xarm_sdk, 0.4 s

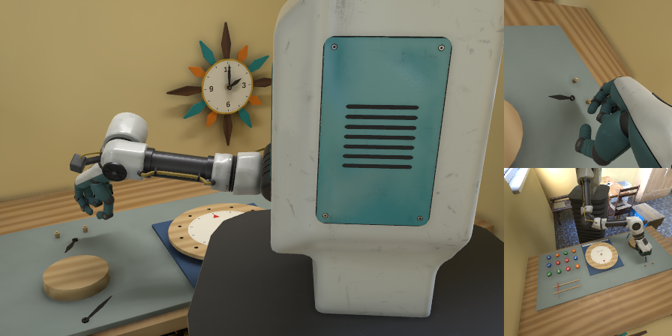R 453 -486 79, -1 -1 -100, 85 -53 0, 8, tips 18 30 107, 18 64 108, 6 43 74, -10 40 66, -21 39 59. Base. Camera 55 499 590, 7 -93 -37, -100 -7 0
arm.set_servo_cartesian([452.8, -485.8, 79.2, -179.8, 0.7, 58.1])
arm.set_gripper_position(73)
arm.move_thumb(17.7, 30.3, 106.8)
arm.move_index(17.6, 63.7, 108.1)
arm.move_middle(6.3, 43.5, 74.0)
arm.move_ring(-9.8, 40.2, 66.1)
arm.move_little(-21.0, 38.9, 59.2)
base.move(0.0, 0.0, 0.0)

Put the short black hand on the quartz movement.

arm.set_servo_cartesian([497.8, -499.0, 74.5, -179.6, 0.2, 91.7])
arm.set_gripper_position(74)
arm.move_thumb(17.7, 30.3, 106.7)
arm.move_index(17.6, 63.2, 108.0)
arm.move_middle(6.6, 43.3, 73.7)
arm.move_ring(-9.9, 40.3, 65.6)
arm.move_little(-20.7, 38.9, 59.2)
base.move(-0.1, 0.2, 0.0)
